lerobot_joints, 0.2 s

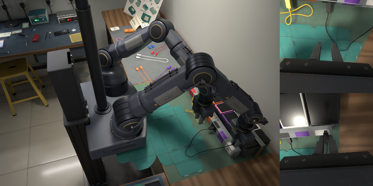R joints 0 44 -28 84 1 48 -20, 523 -361 100, 2 0 -100, 0 -100 0, 12. L joints -45 67 10 67 -24 64 64, 407 -213 141, -1 0 -100, 0 -100 0, 26. Torso joints 553. Base. Camera -44 -774 998, 19 68 -71, 96 -28 -2
{"right_j1.pos": -0.1, "right_j2.pos": 44.3, "right_j3.pos": -27.6, "right_j4.pos": 83.8, "right_j5.pos": 0.7, "right_j6.pos": 47.5, "right_j7.pos": -19.9, "right_grip.pos": 11, "left_j1.pos": -44.7, "left_j2.pos": 67.3, "left_j3.pos": 9.6, "left_j4.pos": 67.2, "left_j5.pos": -24.1, "left_j6.pos": 64.0, "left_j7.pos": 64.0, "left_grip.pos": 23, "t1.pos": 553.3, "forward.pos": 0.0, "left.pos": 0.0, "turn_left.pos": 0.0}

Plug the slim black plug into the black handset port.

{"right_j1.pos": 0.3, "right_j2.pos": 45.1, "right_j3.pos": -27.2, "right_j4.pos": 83.4, "right_j5.pos": 0.9, "right_j6.pos": 46.7, "right_j7.pos": -20.0, "right_grip.pos": 0, "left_j1.pos": -44.6, "left_j2.pos": 67.3, "left_j3.pos": 9.7, "left_j4.pos": 67.2, "left_j5.pos": -24.1, "left_j6.pos": 64.1, "left_j7.pos": 63.9, "left_grip.pos": 23, "t1.pos": 553.4, "forward.pos": -0.1, "left.pos": 0.0, "turn_left.pos": 0.0}
